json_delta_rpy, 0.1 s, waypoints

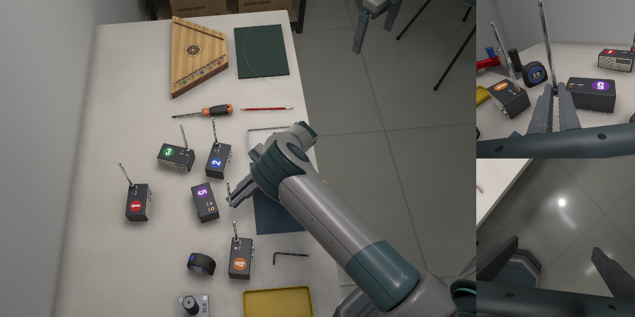R 721 -335 212, 0 0 -100, 0 -100 0, 128. L 633 286 81, 0 97 -26, 100 0 0, 10. Camera 228 550 1126, 41 -30 -86, -64 -77 -4

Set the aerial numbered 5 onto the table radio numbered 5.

{"right": {"position": {"x": -0.1, "y": 0.5, "z": -0.1}, "rotation": {"roll": -0.1, "pitch": -0.1, "yaw": 0.0}}, "left": {"position": {"x": 16.0, "y": 19.0, "z": 0.2}, "rotation": {"roll": -0.7, "pitch": 0.5, "yaw": -0.2}, "grip": 0.00}}
